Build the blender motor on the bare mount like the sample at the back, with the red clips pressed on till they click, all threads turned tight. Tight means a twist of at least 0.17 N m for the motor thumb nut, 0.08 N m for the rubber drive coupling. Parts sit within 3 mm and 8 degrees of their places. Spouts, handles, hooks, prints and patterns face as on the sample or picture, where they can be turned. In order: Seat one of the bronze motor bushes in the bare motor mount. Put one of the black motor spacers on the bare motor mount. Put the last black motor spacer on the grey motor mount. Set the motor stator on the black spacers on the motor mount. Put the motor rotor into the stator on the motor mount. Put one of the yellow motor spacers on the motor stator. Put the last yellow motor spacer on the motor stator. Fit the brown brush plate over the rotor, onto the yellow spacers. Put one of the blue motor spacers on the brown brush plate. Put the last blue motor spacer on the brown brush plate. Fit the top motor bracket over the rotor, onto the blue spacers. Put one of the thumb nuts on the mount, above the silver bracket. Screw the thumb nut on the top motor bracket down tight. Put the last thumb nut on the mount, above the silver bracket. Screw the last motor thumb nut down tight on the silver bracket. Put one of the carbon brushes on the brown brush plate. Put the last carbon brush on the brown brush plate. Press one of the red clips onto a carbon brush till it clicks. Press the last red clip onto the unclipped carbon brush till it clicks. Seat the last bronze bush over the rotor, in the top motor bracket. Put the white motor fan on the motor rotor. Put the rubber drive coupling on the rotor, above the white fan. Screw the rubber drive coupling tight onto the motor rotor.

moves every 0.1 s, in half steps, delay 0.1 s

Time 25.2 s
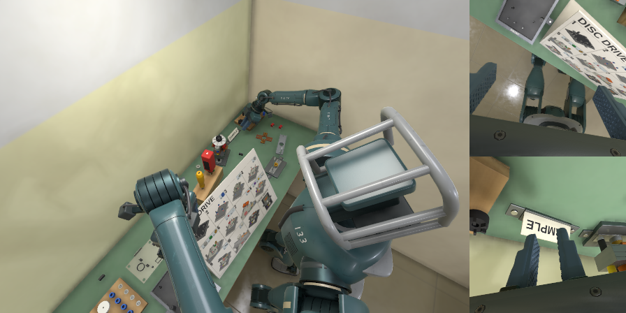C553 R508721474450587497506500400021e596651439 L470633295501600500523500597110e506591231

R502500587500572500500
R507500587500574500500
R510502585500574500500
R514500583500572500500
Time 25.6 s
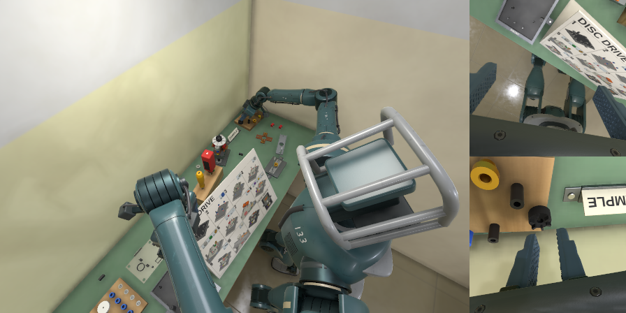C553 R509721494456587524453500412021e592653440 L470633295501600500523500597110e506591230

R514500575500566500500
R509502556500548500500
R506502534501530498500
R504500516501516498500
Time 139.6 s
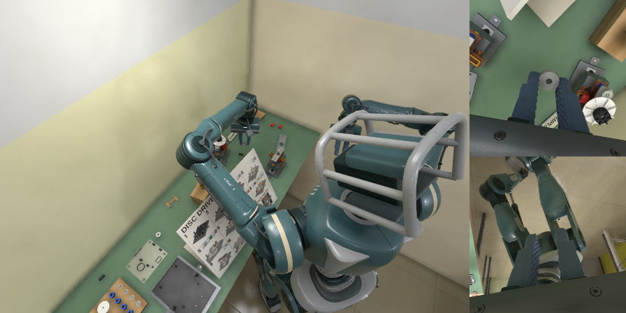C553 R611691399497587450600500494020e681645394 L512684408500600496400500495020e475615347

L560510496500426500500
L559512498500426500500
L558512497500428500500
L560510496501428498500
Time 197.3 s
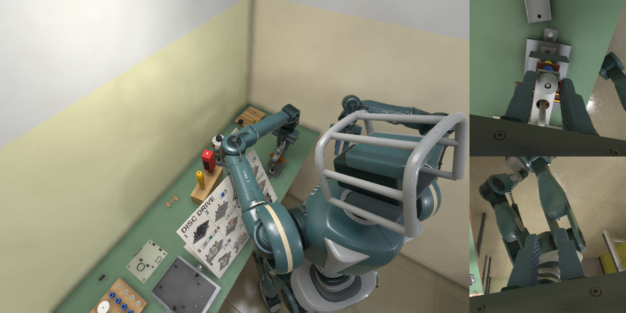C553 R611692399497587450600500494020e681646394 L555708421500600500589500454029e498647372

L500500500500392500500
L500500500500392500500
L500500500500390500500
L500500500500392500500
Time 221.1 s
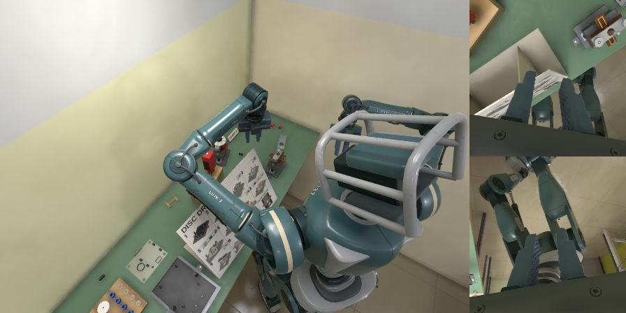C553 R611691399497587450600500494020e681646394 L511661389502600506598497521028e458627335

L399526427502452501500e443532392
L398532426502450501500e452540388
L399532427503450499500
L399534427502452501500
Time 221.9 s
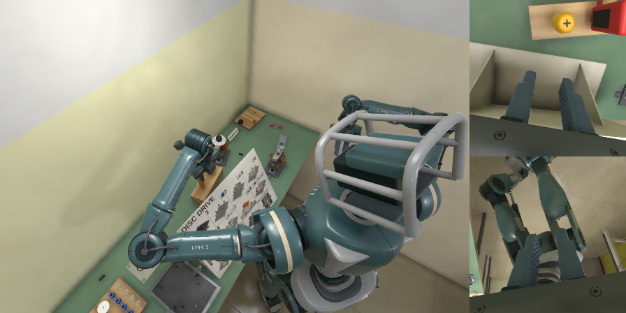C553 R611691399497587450600500494020e681646394 L466675357495599510558495582028e446647286

L402538426502452504500
L401544428502450504500
L403548429502450501500e532540426
L404552430501452503500e532538438
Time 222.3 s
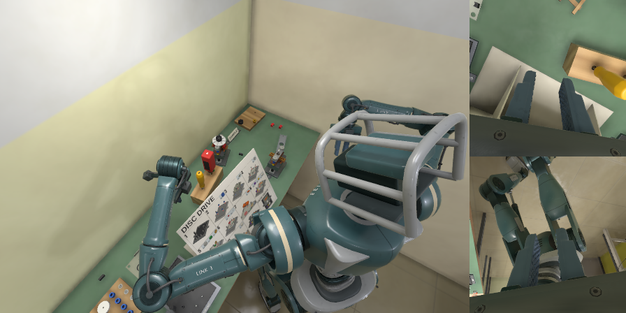C553 R611691399497587450600500494020e681646394 L445684341491599509524494597028e452657267

L406554431502452504500e532532445
L404554430502452504500e531522451
L404552430500452504500e526516460
L404552430500452504500e520512474
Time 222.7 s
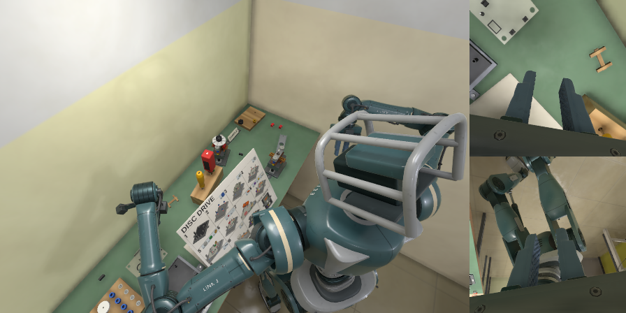C553 R611691399497587450600500494020e681646394 L424696326486599506487493599028e458662256

L404552430500452504500
L404552430501450505500
L405554428500452504500e501502498
L404554430500452504500e492500509
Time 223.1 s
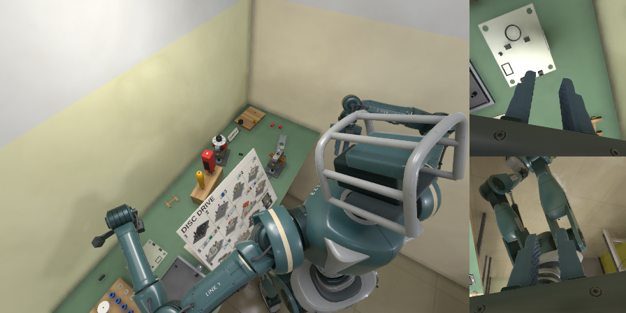C553 R611691399497587450600500494020e681646394 L403707310483598500452492588028e460663253

L405552432500452504500e488496516
L405552432500452504500e478490529
L409552435500452504500e472488539
L420554443500458504500e471490546
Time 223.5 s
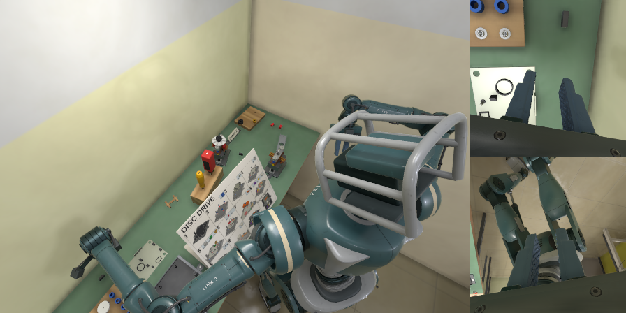C553 R611691399497587450600500494020e681646394 L383720295482598492424491565028e456662259

L435552457500468504500
L459542476500482504500
L481526493498492503500
L493512500
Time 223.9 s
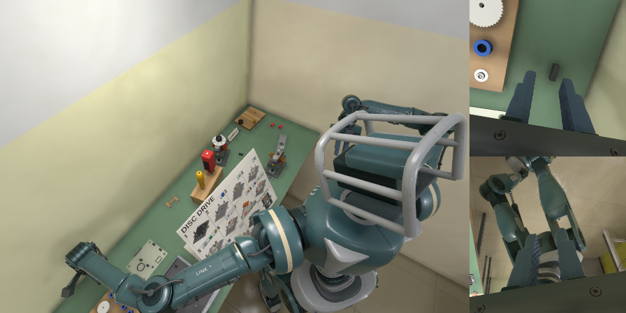C553 R611691399497587450600500494020e681646394 L374729288482598489415490551028e452660267

hold
L498500503
hold
L499500502500500500487
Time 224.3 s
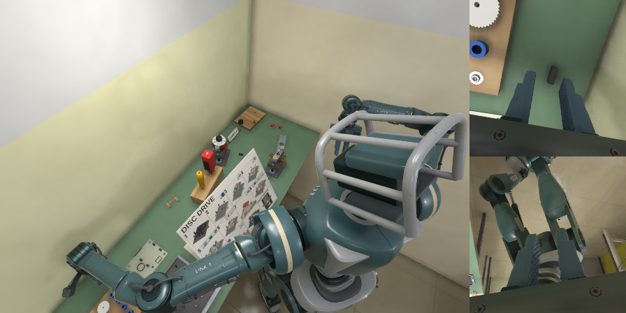C553 R611691399497587450600500494020e681646394 L373729288482598488415490551028e452659267

L499502502503502499500
L498504503504504498500
L497512505503508495500
L493518508504510493500
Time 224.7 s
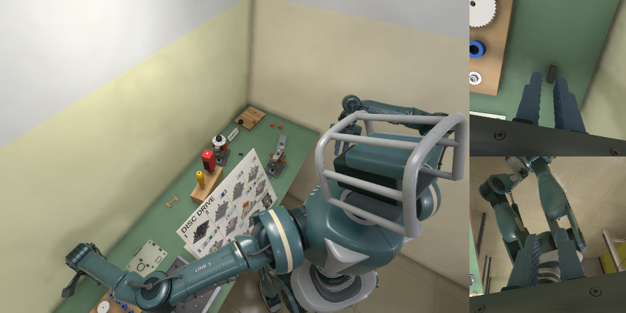C553 R611691399497587450600500494020e681646394 L373731289483598491416491554015e451659269

L491522507505508496500
L492522502504506498500
L496516500
L497510501
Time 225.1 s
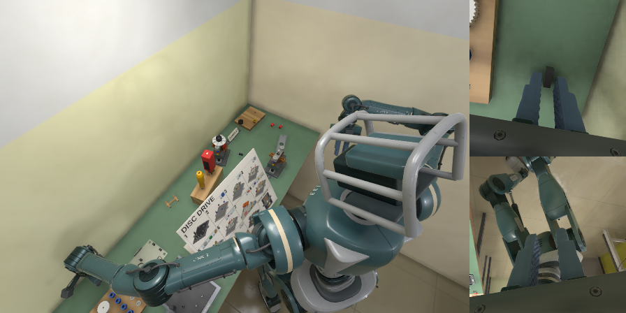C553 R611691399497587450600500494020e681646394 L371735290486599494418492557015e448657275

hold
hold
hold
L500500500500500500485
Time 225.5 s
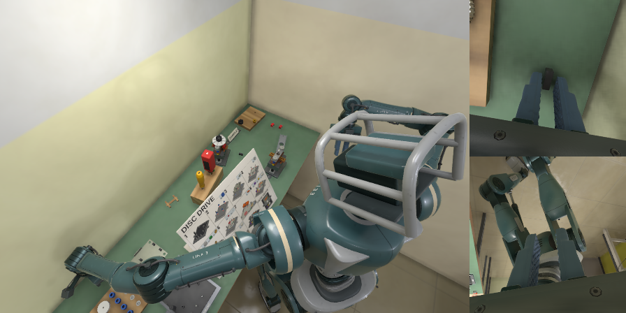C553 R611691399497587450600500494020e681646394 L371736290486599494419492557015e448657276

hold
hold
hold
L502494501
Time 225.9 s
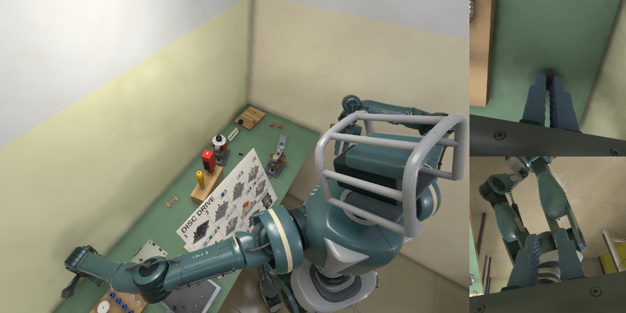C553 R611691399497587450600500494020e681646394 L371736290486599494419491557007e448657276

L505484503500502500500e504498481
L522470513500506500500e514500457
L544452528498510499500e525508438
L565438543498514499500
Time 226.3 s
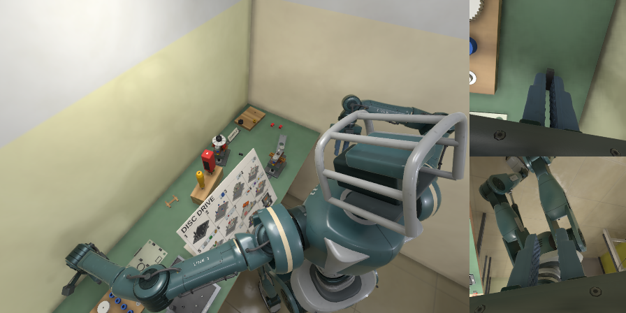C553 R611691399497587450600500494020e681646394 L376729293485599494421492561007e452658267

L583434556500518500500
L593436562501520498500
L597438564499522497500e522506467
L598438567499522497500e514508480
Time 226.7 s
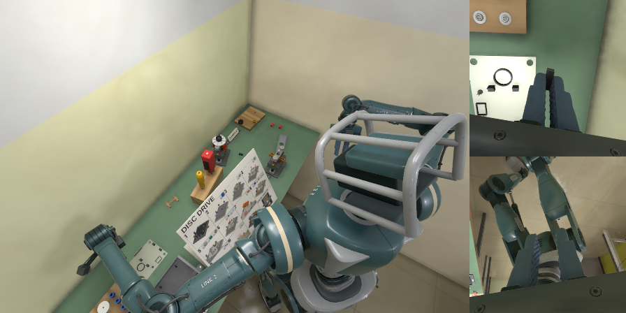C553 R611691399497587450600500494020e681646394 L396715305484599496431492572007e458659255

L598440567499522497500e510508487
L599440565498522496500e501502498
L600440566499524495500e493496508
L599440568500524496500e487496518
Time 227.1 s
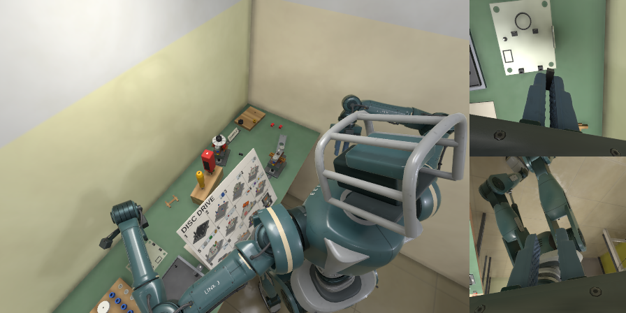C553 R611691399497587450600500494020e681646394 L417701319484599497444493582007e459659254

L599440568499522497500e479492532
L598440567499522497500e474490540
L600440566498524496500
L600440566498524496500
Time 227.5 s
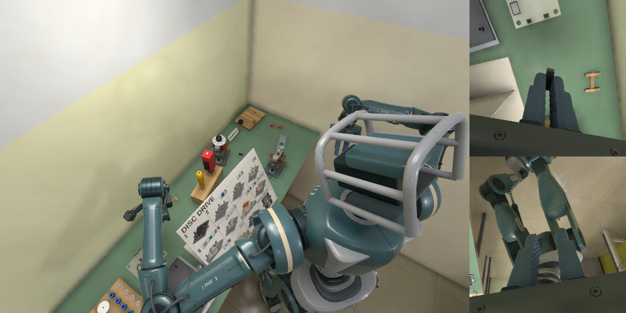C553 R611691399497587450600500494020e681645394 L438688332484599499458494591007e454657262

L600440566498522496500
L601444569499522497500
L604450571499524497500
L606454569498524496500
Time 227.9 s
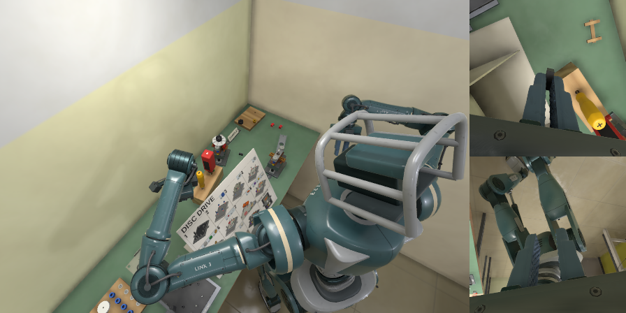C553 R611691399497587450600500494020e681646394 L459675346484599501474495596007e447650280

L607456570498524496500e485448612
L607458570499522497500e497440615
L607456570499522497500e512434618
L607458570499522497500e526422610
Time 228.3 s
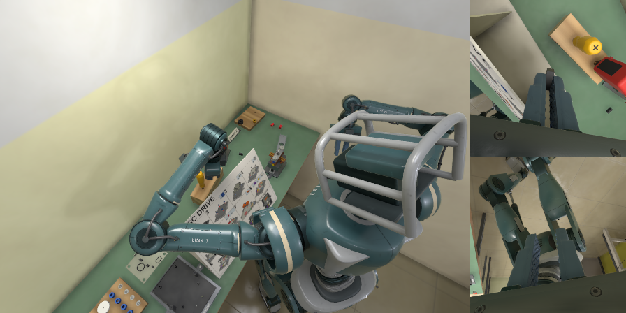C553 R611691399497587450600500494020e681646394 L482666361485599502490496599007e446638305

L606458569498522499500e541406596
L606458569498522499500e555406588
L606458569498522499500e567412584
L601468569498522499500e570434583
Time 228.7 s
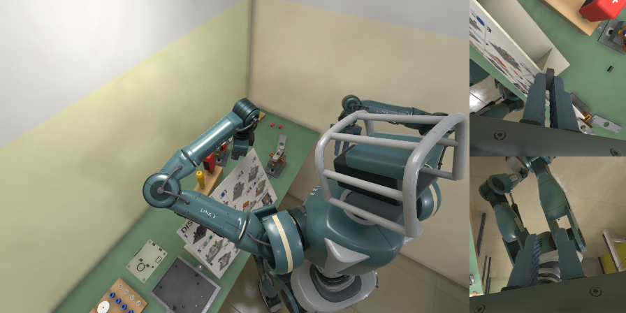C553 R611691399497587450600500494020e681646394 L505657376485599503507498600007e458618325

L598484567499522497500e568458582
L590518560499524497500
L581556555500522500500
L574584551500522500500
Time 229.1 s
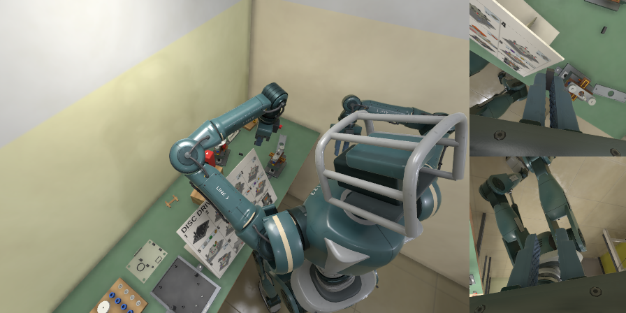C553 R611691399497587450600500494020e681646394 L525660388486599504523499597007e472614343

L568598550500522500500
L567604549499522497500e546538567
L568604547498522499500e549548566
L568604547500524500500e554558566
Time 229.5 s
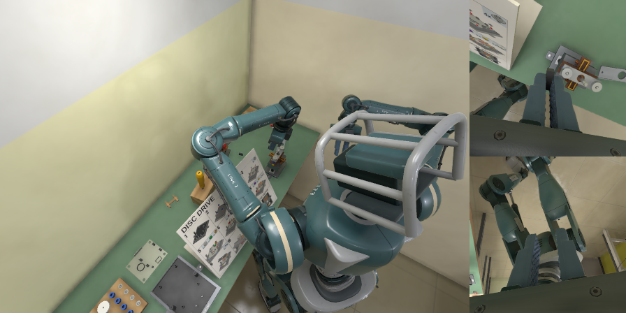C553 R611691399497587450600500494020e681646394 L540681398487599505539500592007e482622358

L569606548500522500500
L562604544500520500500
L552598538501518498500
L536580526501514498500
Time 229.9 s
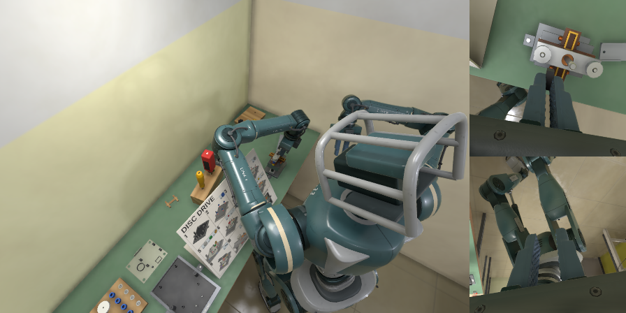C553 R611691399497587450600500494020e681645394 L554703407488599507552501585007e495635369

L520554514
L506530506
hold
L499504502
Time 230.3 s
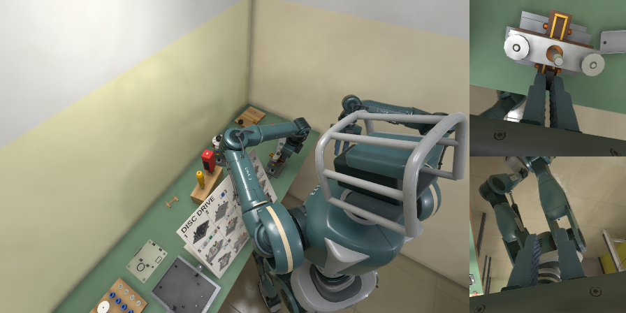C553 R611691399497587450600500494020e681645394 L556711409488599507555500584007e498639371

hold
hold
L498502499
hold
L497504501
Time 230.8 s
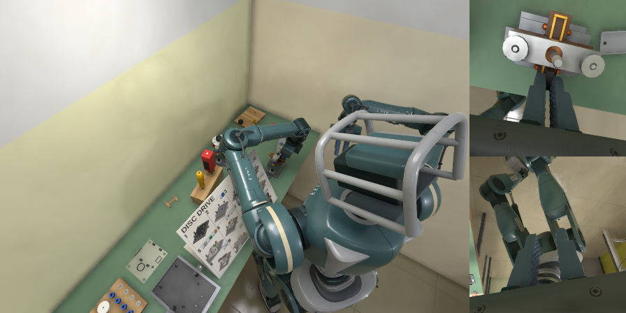C553 R611691399497587450600500494020e681645394 L556711409488599507555500584007e498639371

L496504502
L495504501
L495502501
L495502501500502500500
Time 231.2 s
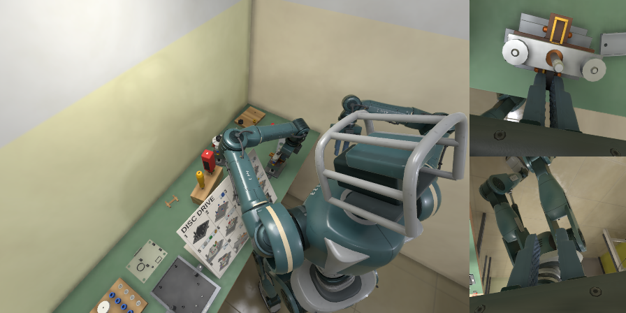C553 R611691399497587450600500494020e681645394 L555712409488599507555500584007e497640371

hold
hold
L500502500
hold
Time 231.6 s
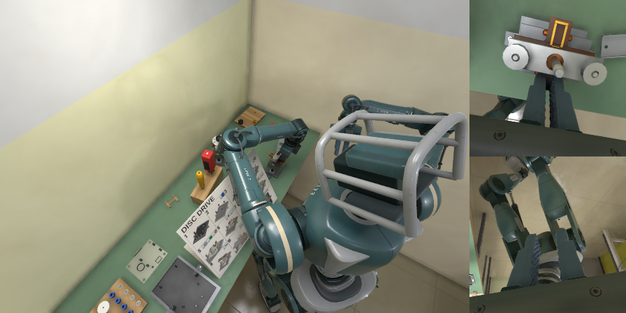C553 R611691399497587450600500494020e681645394 L555712409488599507556500583007e497640371

L502502501
hold
L502500504
hold
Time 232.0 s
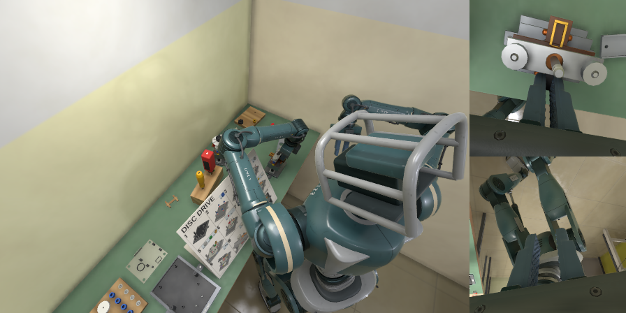C553 R611691399497587450600500494020e681645394 L555713410488599507555501583007e497640371

L501500503
L501502503
L500502500
L503502499
L503502499
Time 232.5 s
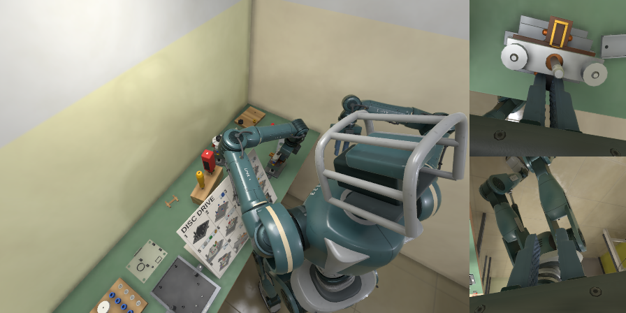C553 R611691399497587450600500494020e681645394 L555713410488599507555501583007e497640371

hold
hold
L502502501
L502504501
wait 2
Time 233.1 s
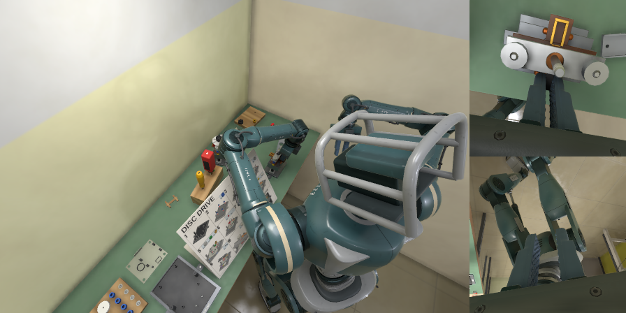C553 R611691399497587450600500494020e681645394 L555714409488599507555501583007e497641372

hold
L500500500500500500510
L500500500500500500507
hold
hold
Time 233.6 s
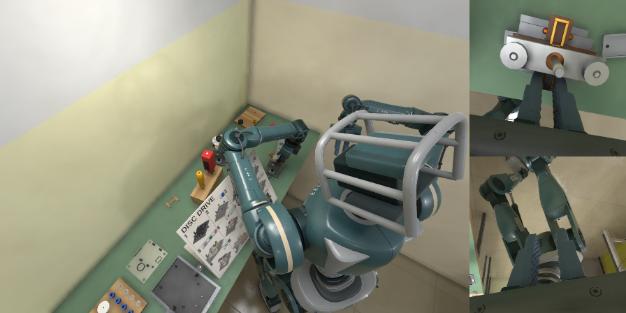C553 R611691399497587450600500494020e681645394 L555714409488599507555501583014e497641372

L500494500
L500482500
L497460494
L492436482499500497500
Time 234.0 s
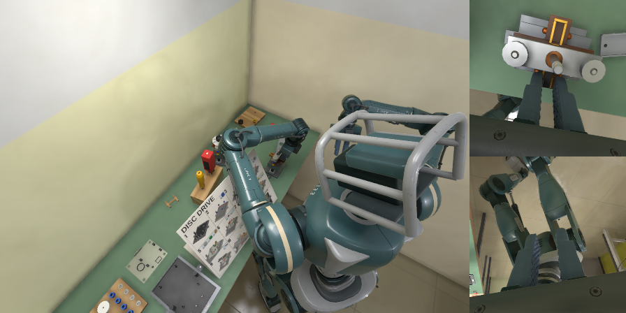C553 R611691399497587450600500494020e681645394 L555709409488599507555501583014e497638371

L483418469498500496500
L479410457496500495500
L477408449494500494500
L475408448494500494500e459452460
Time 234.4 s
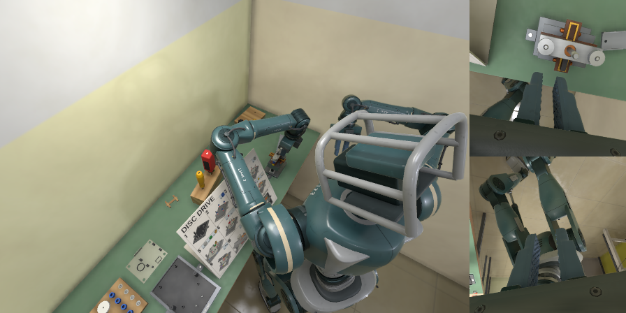C553 R611691399497587450600500494020e681645394 L551690400492600505556500583014e488629365

L475408448495500492500
L475408448495500492500
L477410449494500494500
L477412452496500495500
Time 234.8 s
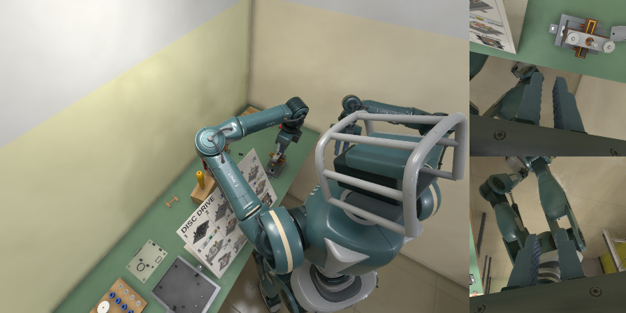C553 R611691399497587450600500494020e681646394 L545670389497600502556500583014e480621355

L480428458496500495500
L485450470
L492474486
L498490496
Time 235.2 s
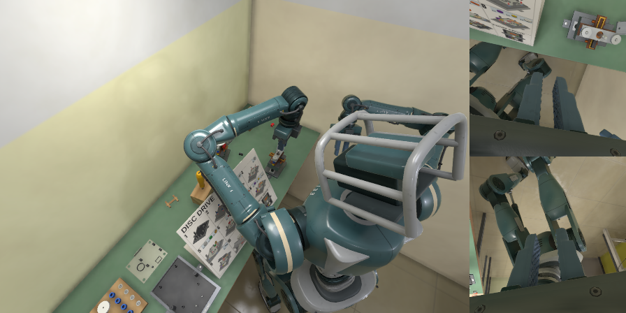C553 R611691399497587450600500494020e681646394 L542658383499600500556500583014e476617350

hold
L500500500498500499500
hold
hold
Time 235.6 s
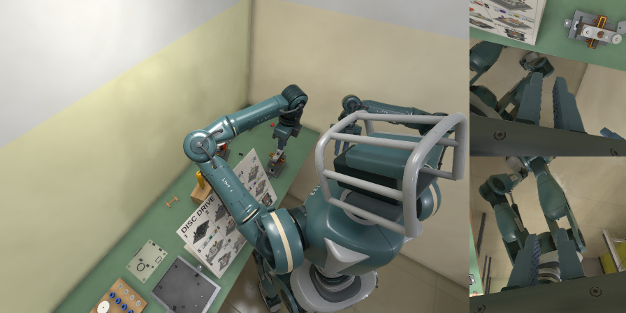C553 R611691399497587450600500494020e681646394 L542658383500600500556500583014e476617350

B500500503
B502499513
B504497527
L499502502 B506496542
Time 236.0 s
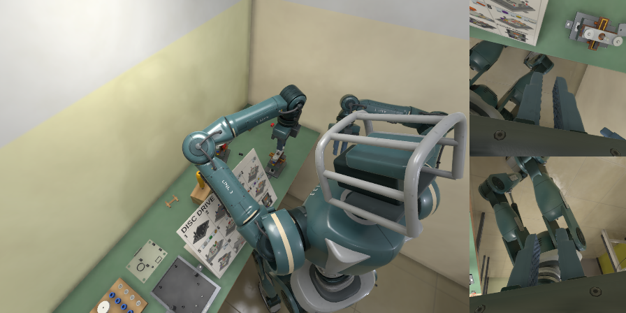C553 R608691401499587450600500498020e677646399 L539658382500600500552500585014e474617347

B508496554
B510495562
B511494568
B511494572
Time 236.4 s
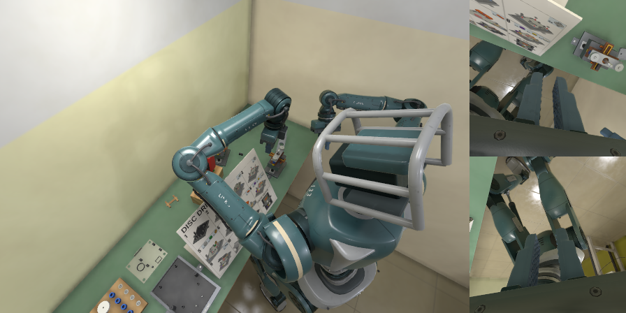C553 R591691409508587451599500517020e659646419 L526658378500600500536500593014e469617331

B511495573
B510495569
B509495563
B508495555
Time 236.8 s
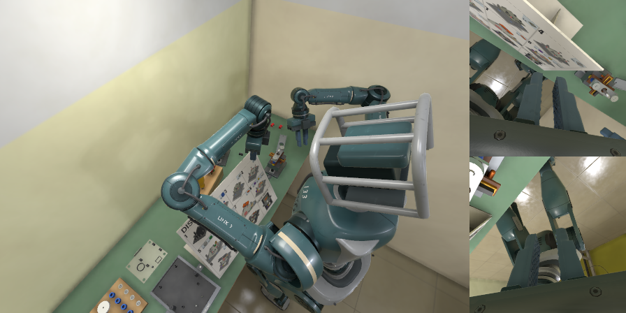C553 R569691413519587454593500537020e634646438 L513658370500600500515500599014e467617312

B507496544
B505497531
B502499516
hold
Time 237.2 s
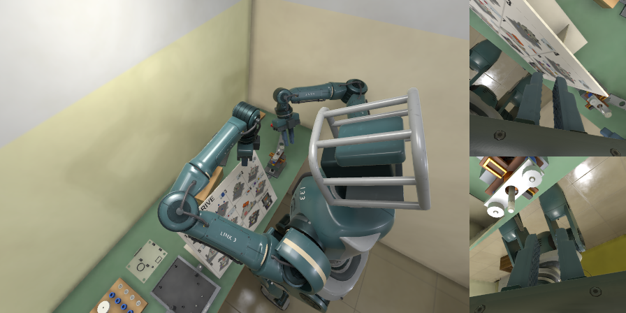C553 R559691414523587456589500546020e621646446 L507658365500600500505500600014e467617303

hold
hold
hold
hold
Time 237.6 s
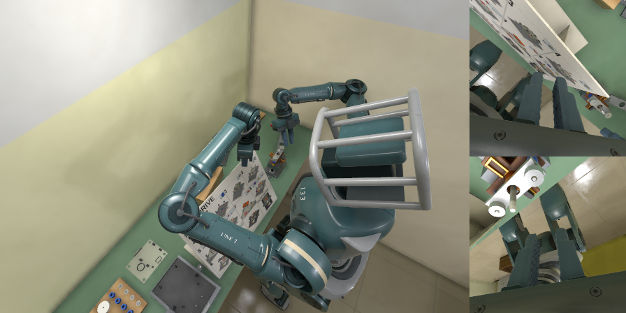C553 R559691414523587456589500546020e621646445 L507658365500600499506501600014e467617303

hold
R488506505503496502495
R473516510507490504500
R451530520512480507500
R432542529517472510500
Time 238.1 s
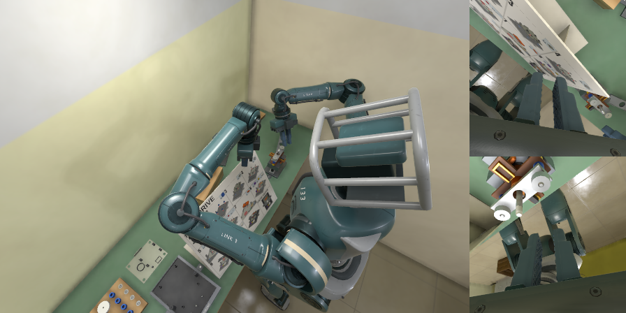C553 R555694416523589460586500551015e615646446 L507658365500600500506500600014e467617303

R418548533518466513500
R414550535519464516500e419504496
R412550534518464520500e430504493
R410550535518464520500
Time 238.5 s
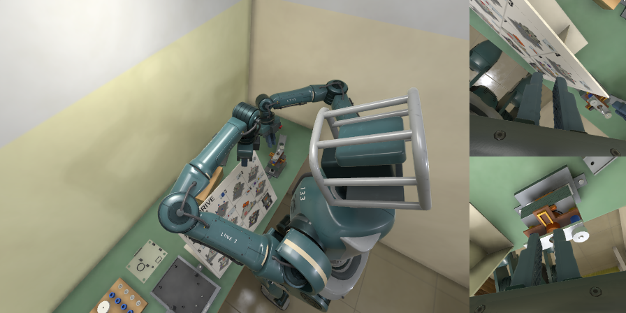C553 R537704423522595479570499571015e598647446 L507658365500600499506501600014e467617303

R408550534517464522500
R408552534515464523500
R411552533513466522500
R417552530511468520500
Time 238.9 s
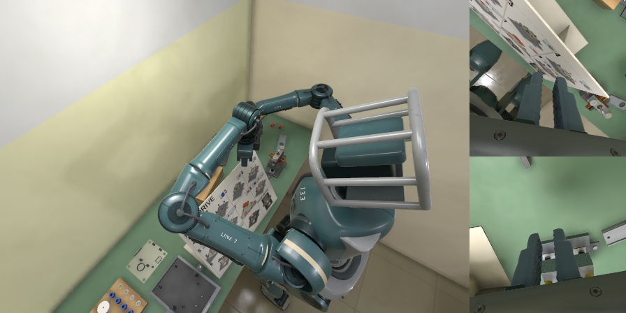C553 R518715431511599494549500587015e584652443 L507658365500600500506500600014e467617303

R437556523508474518500
R459560515506484513500
R481550509503492506500
R494532503
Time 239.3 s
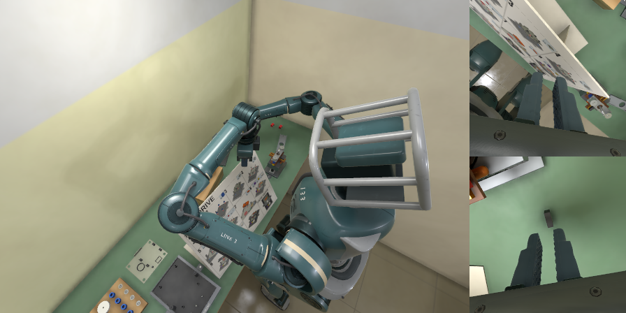C553 R506728435501600501534499594015e578658440 L507658365500600499506501600014e467617303

R500514500
hold
R500500500
hold
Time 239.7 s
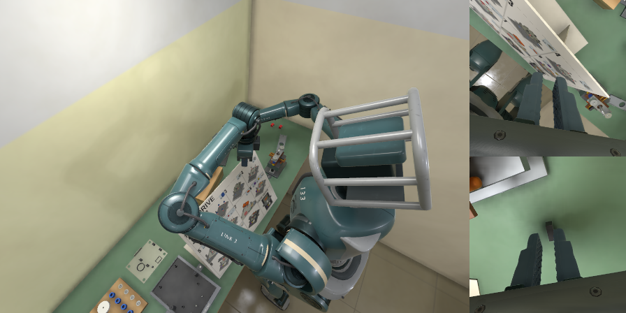C553 R505730435501600501533499594015e578659440 L507658365500600500506500600014e467617303

hold
hold
hold
R502500501
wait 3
R500502500
R501506503
R501516503
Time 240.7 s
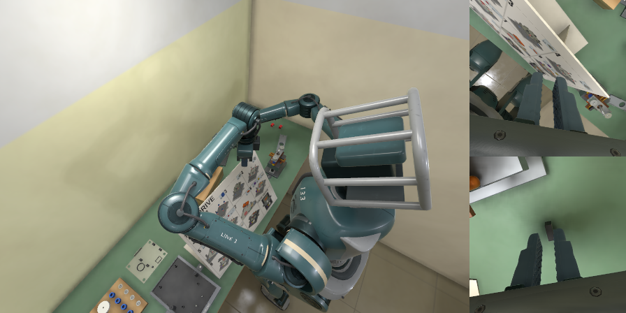C553 R506731436501600501533499594015e578659440 L507658365500600500506500600014e467617303

R501524503
R499524502
R498518499
hold
